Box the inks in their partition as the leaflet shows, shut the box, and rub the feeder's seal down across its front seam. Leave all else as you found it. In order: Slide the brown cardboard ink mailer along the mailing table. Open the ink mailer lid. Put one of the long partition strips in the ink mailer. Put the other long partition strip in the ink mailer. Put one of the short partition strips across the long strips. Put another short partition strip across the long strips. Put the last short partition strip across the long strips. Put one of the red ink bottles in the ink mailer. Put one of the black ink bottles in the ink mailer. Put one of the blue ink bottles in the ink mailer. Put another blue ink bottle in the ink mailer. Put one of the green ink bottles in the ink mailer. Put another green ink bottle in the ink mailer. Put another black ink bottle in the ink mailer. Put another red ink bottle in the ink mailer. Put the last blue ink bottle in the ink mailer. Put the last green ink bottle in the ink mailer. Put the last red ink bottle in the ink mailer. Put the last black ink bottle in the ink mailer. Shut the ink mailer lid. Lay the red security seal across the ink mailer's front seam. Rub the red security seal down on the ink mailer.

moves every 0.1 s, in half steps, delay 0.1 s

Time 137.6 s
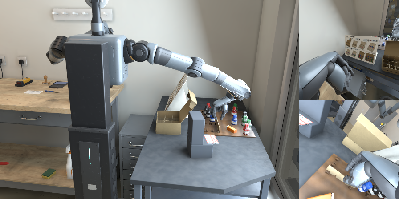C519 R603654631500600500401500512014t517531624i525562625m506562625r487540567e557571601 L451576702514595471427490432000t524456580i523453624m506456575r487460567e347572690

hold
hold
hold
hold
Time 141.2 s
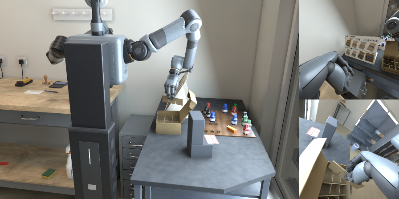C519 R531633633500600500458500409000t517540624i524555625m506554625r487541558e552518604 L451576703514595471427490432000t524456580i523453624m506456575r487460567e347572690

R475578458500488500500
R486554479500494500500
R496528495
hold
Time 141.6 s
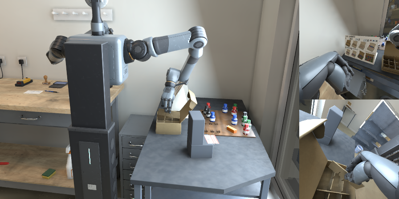C519 R528643629500600500462500407000t517540624i524555625m506554625r487541558e558535598 L451576702514595471427490432000t524456580i523453624m506456575r487460567e347572690

R500500500
hold
hold
hold
R502514499492492503500r500501500
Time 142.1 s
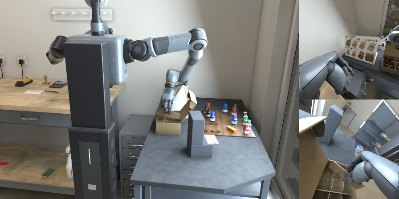C519 R528643629500600500462500407000t517540624i524555625m506554625r487541558e558535598 L451576703514595471427490432000t524456580i523453624m506456575r487460567e347572690

R503528501487484505500t501506498m500498498
R500532500491478503500
R497526499496474501500t501505499m500498499r500500501
R497520497500470500500i500497499
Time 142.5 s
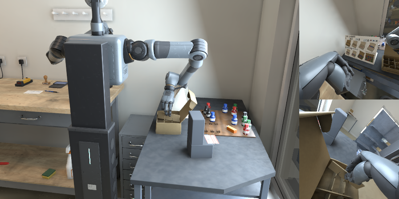C519 R528649628498600493477493403000t517539624i524555625m506555624r487542559e559551595 L452576703514595471427490432000t524456580i523453624m506456575r487460567e347572690

R497514497499470498500r500500502
R497510497499474498500
R499510498500478500500
R499518498500486500500r500499501
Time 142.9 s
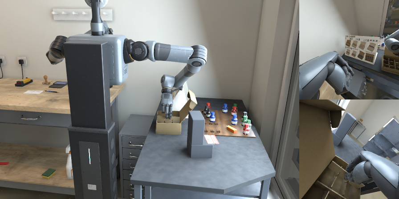C519 R528651627500600493497493400000t517539624i524555625m506555625r487542560e559556596 L451576703514595471427490432000t524456580i523453624m506456575r487460567e347572690

R499526498500494500500
R500530500
R500528500
R498524501
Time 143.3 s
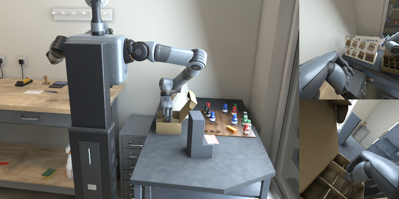C519 R528657627500600493500493400000t517539624i524555625m506555625r487541561e559562596 L451576703514595471427490432000t524456580i523453624m506456575r487460567e347572690

R500522500
R500524500
R500522500
R500512500
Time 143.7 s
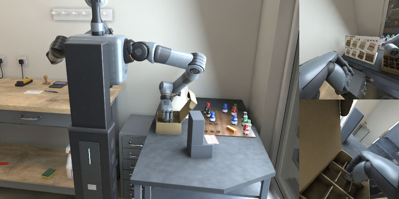C519 R528662627500600493499493400000t517539624i524555625m506555625r487541561e558566596 L451576703514595471427490432000t524456580i523453624m506456575r487460567e347572690

hold
hold
hold
hold
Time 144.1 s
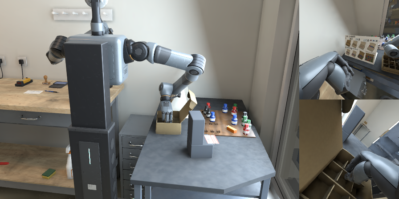C519 R528663627500600493499493400000t517539624i524555625m506555625r487541561e558566596 L451576703514595471427490432000t524456580i523453624m506456575r487460567e347572690

Rt500502499i500498499m500499499
Rt501500500i500499500m500499500
Rt500499500i500501500m500501500
Rt500499500i500502500m500502500
Rt500498500i500503500m500503500
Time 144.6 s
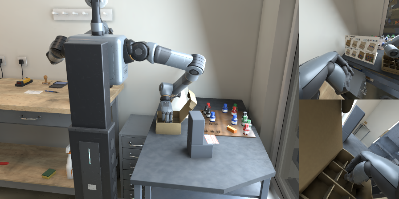C519 R528663627500600493499493400002t517538624i524556625m506556625r487541561e558566596 L451576703514595471427490432000t524456580i523453624m506456575r487460567e347572690

Rt500497500i500503500m500503500
Rt500494500i500505500m500505500r500500502
Rr500499504
Rt500497500i500502500m500502500r500499504
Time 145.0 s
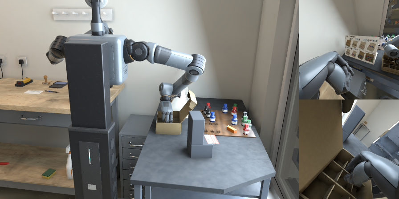C519 R528663627500600493499493400012t517532624i525561625m506561625r487540564e558566596 L451576703514595471427490432000t524456580i523453624m506456575r487460567e347572690

Rr500500503
hold
Rr500500501
hold
R499502504
R500488506
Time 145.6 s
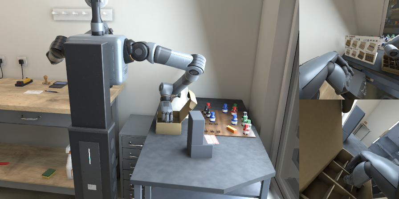C519 R528663628500600493499493400013t517532624i525561625m506561625r487540566e558567597 L451576703514595471427490432000t524456580i523453624m506456575r487460567e347572690

R499464503
R500448500
R499442498
R500454500
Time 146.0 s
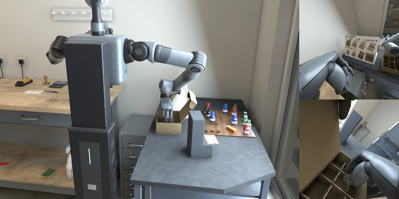C519 R528655628500600493499493400013t517532624i525561625m506561625r487540566e559558597 L451576703514595471427490432000t524456580i523453624m506456575r487460567e347572690

R500478500
hold
hold
hold
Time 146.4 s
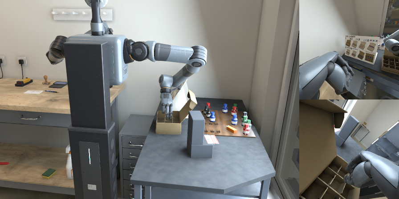C519 R528650628500600493499493400013t517532624i525561625m506561625r487540566e559556597 L451576703514595471427490432000t524456580i523453624m506456575r487460567e347572690

Rt499496500i500506501m500497497
Rt499482502i502521503m500487485
Rt499467500i503534501m500481467
Rt500463497i503535497m500487459
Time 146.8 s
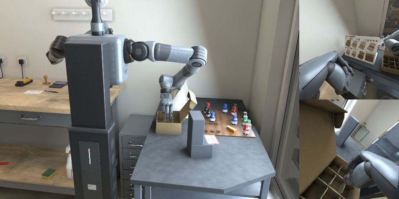C519 R528650628500600493499493400026t516521626i526576628m506551614r487540566e559556597 L451576703514595471427490432000t524456580i523453624m506456575r487460567e347572690

Rt501472496i502523496m500497469
Rm500502484
hold
hold
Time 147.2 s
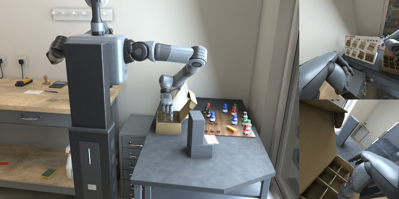C519 R528650628500600493499493400070t517488622i529605624m506544576r487540566e559556597 L451576703514595471427490432000t524456580i523453624m506456575r487460567e347572690

R508480506502496499500t500502501i500498501
R518454515504492499500t500508501i499492501
R528424526504488499500t500511501i499489501
R535400534506484500500t500513501i499490500
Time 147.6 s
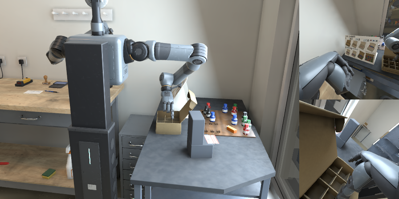C519 R530644630501600495503495400063t517491623i528598626m506544575r487540566e560546598 L451576703514595471427490432000t524456580i523453624m506456575r487460567e347572690

R541388538506480500500i500493499
R542386540506478498500i499492499
R549390548508476497500i499490500
R559394553510472499500t500503498i499489500
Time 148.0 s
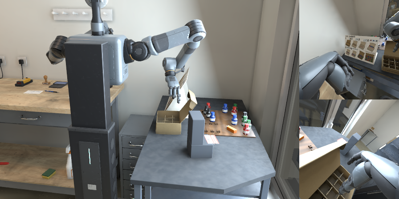C519 R541617641502600501521500402044t517503624i527585625m506544575r487540566e549512604 L451576703514595471427490432000t524456580i523453624m506456575r487460567e347572690

R572408566512468498500t500509499i499489500
R581426573514464497500t499511500i499494500
R593450582516458497500t499511500i499494500
R597472589516456497500t500510500
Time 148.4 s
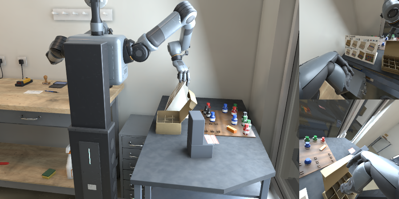C519 R555601654502599510542508410031t517512624i526575625m506544575r487540566e542503601 L451576702514595471427490432000t524456580i523453624m506456575r487460567e347572690

R599496592516456497500t501500500i500495499m500500499
R598516590517456494500t500498500i500499500
R593540588517456494500t500502500
R589560583518458496500i500498500
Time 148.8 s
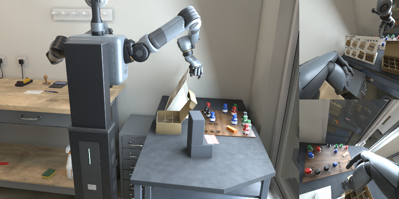C519 R576601675499598522570516430025t517516624i526571625m506544574r487540566e552516603 L451576703514595471427490432000t524456580i523453624m506456575r487460567e347572690

R581582573516464497500t500502500i500501500m500500501
R571602564513470495500t500502500i500501500
R558616556513474495500
R548622551511476496500
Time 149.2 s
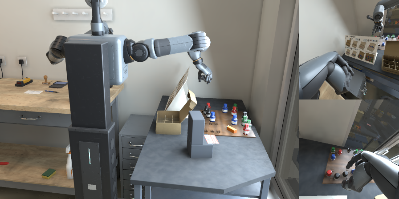C519 R594622691493595531586521454022t517520624i526572625m506544575r487540566e560548604 L452576702514595471427490432000t524456580i523453624m506456575r487460567e347572690

R542620547509478497500
R537614540509480497500
R528594526508486497500
R515566514
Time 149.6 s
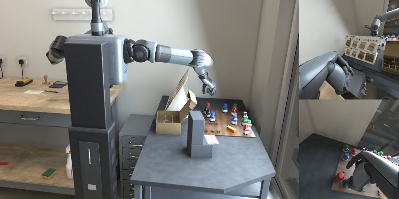C519 R602644700489593535592522469021t517520624i526572625m506544575r487540566e559566610 L451576703514595471427490432000t524456580i523453624m506456575r487460567e347572690

R504536505503498497500
hold
hold
hold
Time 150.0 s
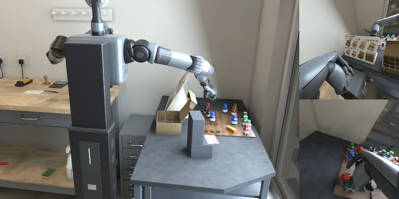C519 R603649701490593536593521470021t517520624i526572625m506544575r487540566e558568612 L451576703514595471427490432000t524456580i523453624m506456575r487460567e347572690

hold
R496518499499500503500
R491534499
R494538500
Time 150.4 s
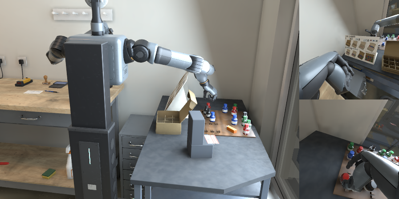C519 R602651701489593535593522470021t517520624i526572625m506544575r487540566e557570612 L451576703514595471427490432000t524456580i523453624m506456575r487460567e347572690

R497532499t500503500i500497500
R498518501t500505500i500494500
R500506500t500505500
Rt500505500i500494500
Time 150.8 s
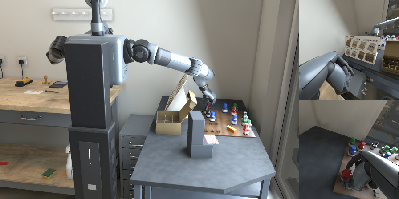C519 R602657701489593535593522470016t517523624i525568625m506544575r487540566e557573613 L451576703514595471427490432000t524456580i523453624m506456575r487460567e347572690

Rt500504500i500494500
Rt500504500i500494500
Rt500504500i500498500
Rt500503499i500496498m500500499
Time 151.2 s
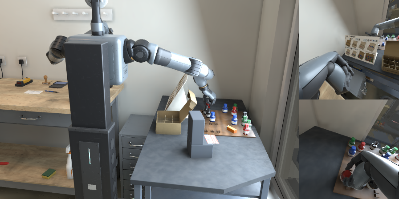C519 R602657701489593535593522470010t517527624i525563626m506544575r487540566e557573613 L451576703514595471427490432000t524456580i523453624m506456575r487460567e347572690

Rt501507498i500492497m500500497r500500498
Rt501510497i499489496r500500497
R500496500m500500497r500500497
R500476500i499490497m500500497r500500497
